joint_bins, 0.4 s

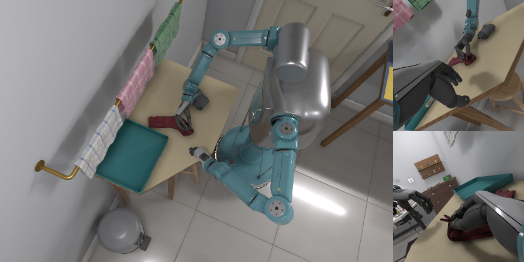R joints 87 6 -129 68 -124 -33 -81, 464 142 838, -50 78 -37, 81 57 10, 1, tips 15 35 126, 22 50 126, 4 52 126. L joints 90 93 -112 130 70 -17 -1, 391 294 854, 15 -14 -98, -74 65 -21, 41, tips 15 -19 124, 21 -75 125, 4 -75 126. Torso joints 258. Base. Camera 464 761 2213, -3 -41 -91, -99 -14 10

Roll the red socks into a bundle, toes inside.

134 127 122 118 111 118 149 0 128 128 128 128 128 128 128 128 128 126 104 129 134 53 121 213 109 128 128 128 128 128 128 128 128 128 128 128 128 128
